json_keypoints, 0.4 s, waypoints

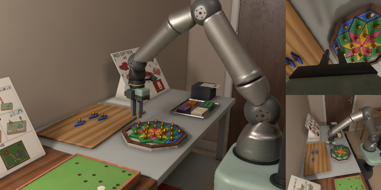R 539 -28 65, 1 0 -100, -94 34 0, 26. Camera -93 1085 526, 46 -84 -28, -88 -48 1
{"arm": {"points": [538.6, -28.3, 185.4, 561.0, -35.6, 65.5, 517.6, -20.1, 65.3]}}

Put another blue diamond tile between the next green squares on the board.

{"arm": {"points": [690.3, -38.9, 186.0, 713.7, -39.3, 66.1, 667.5, -38.1, 66.0]}}
